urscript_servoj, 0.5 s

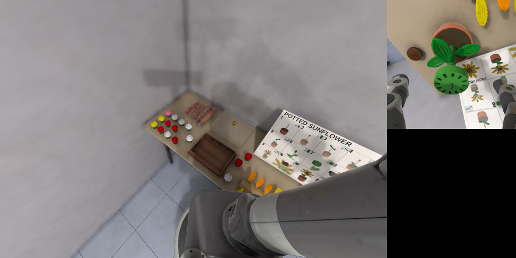R joints 22 -3 -60 138 3 29 -128, 150 -408 208, 17 -30 -94, 86 50 0, 147, tips 0 -87 178, 30 121 160, 0 84 180, -30 123 159. Torso joints 702. Base. Camera 13 164 811, 58 6 -81, 10 -99 0
servoj([0.3789, -0.0596, -1.0440, 2.4088, 0.0531, 0.5135, -2.2414])
rq_move(8)
set_thumb([0.000, -0.087, 0.178])
set_index([0.030, 0.121, 0.160])
set_middle([0.000, 0.084, 0.180])
set_ring([-0.030, 0.123, 0.159])
set_torso([0.702])
set_base([0.000, 0.000, 0.0000])

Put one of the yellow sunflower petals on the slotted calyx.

servoj([0.4157, -0.1180, -0.9859, 2.3919, -0.0863, 0.5644, -2.1321])
rq_move(24)
set_thumb([0.000, -0.081, 0.176])
set_index([0.030, 0.124, 0.158])
set_middle([0.000, 0.078, 0.178])
set_ring([-0.030, 0.125, 0.157])
set_base([0.000, 0.000, 0.0001])
